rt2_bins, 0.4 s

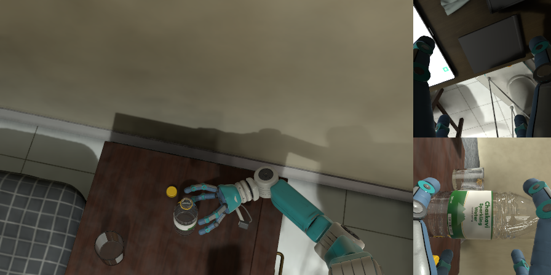R 284 -619 531, 98 18 -5, 16 -70 70, 120, tips 0 -67 123, 66 0 124, 0 66 124, -66 0 124. L 414 -60 726, 0 0 -100, 0 -100 0, 126, tips 0 73 123, 73 0 123, 0 -73 123, -73 0 123. Camera 445 -139 2088, -14 -40 -91, -97 22 5

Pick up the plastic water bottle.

0 146 131 120 128 128 128 37 128 132 129 123 128 128 128 123 128 133 128 128 128 128 128 128 128 128 0 128 128 128 128 128 128 128 128 128 128 128 128
